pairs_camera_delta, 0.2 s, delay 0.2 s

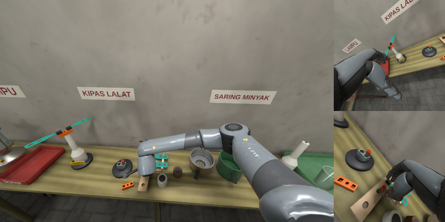R -130 321 636, -2 82 57, -28 -55 78, 36, tips 16 21 123, 26 73 125, 6 73 125, -13 40 66. L -509 138 243, 0 86 51, 26 49 -83, 96, tips 17 13 122, 29 -106 123, 6 -107 125, -18 -107 121. Base. Camera 696, 0 -86 -51

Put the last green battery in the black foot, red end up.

R: position x=+1 y=+24 z=+15 grip=-12 thumb thumb_x=+0 thumb_y=+5 thumb_z=+0 index index_x=+0 index_y=-6 index_z=+0 middle middle_x=+0 middle_y=-6 middle_z=+0 ring ring_x=+0 ring_y=+0 ring_z=+0 | L: position x=+0 y=+0 z=+0 | base forward=+0 left=+0 turn_left=+0.0
